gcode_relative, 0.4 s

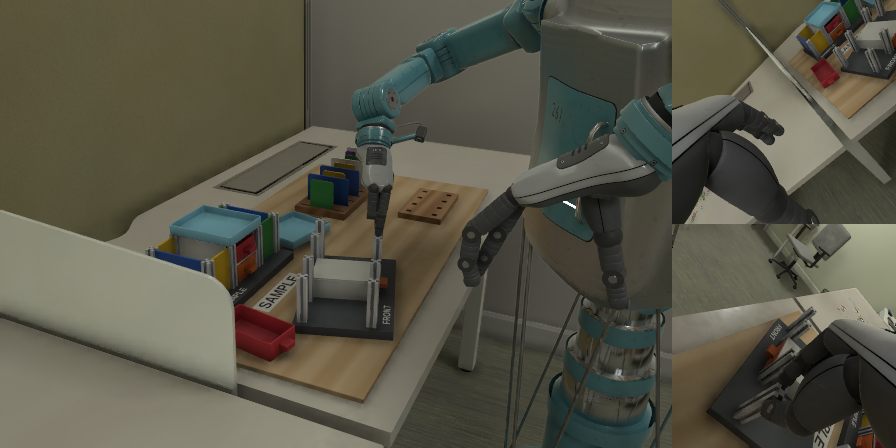R 375 -161 842, 2 8 -100, 19 98 8, 2, tips 16 34 124, 17 57 125, 7 45 62. L 328 362 1022, 0 0 -100, -87 50 0, 96, tips 15 12 123, 21 -106 124, 4 -106 125. Base. Camera 561 808 1278, -11 -91 -40, -99 11 2

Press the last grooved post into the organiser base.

T1 G91 G1 X-0.3 Y-0.6 Z-10.3 A0.0 B0.0 C0.0 S0.0
T1 M100 (thumb) 1.8 11.0 -5.3
T1 M100 (index) 1.9 -9.5 -5.5
